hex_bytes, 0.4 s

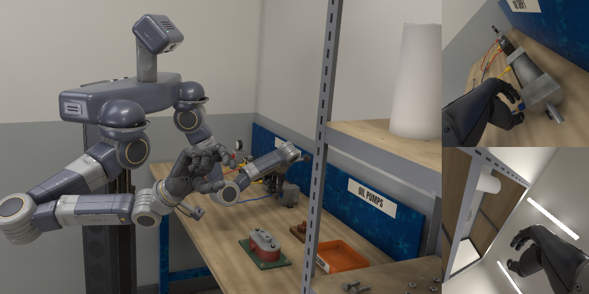R 14 278 779, 55 -19 -82, 33 -85 41, 26, tips 15 27 124, 24 68 125, 7 68 125, -10 40 66, -21 39 60. L 250 683 1712, 0 100 0, 33 0 -94, 27, tips 15 -26 125, 24 -67 125, 6 -68 125, -10 -40 66, -21 -39 60. Base. Camera 745, 1 28 96, 100 -3 0

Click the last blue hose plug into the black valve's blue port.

800800800800800800BBA8008008008008008008008008008008008008008008006F27DC3EA80280579EB95800800800800800800800800800800800800800800800800800800
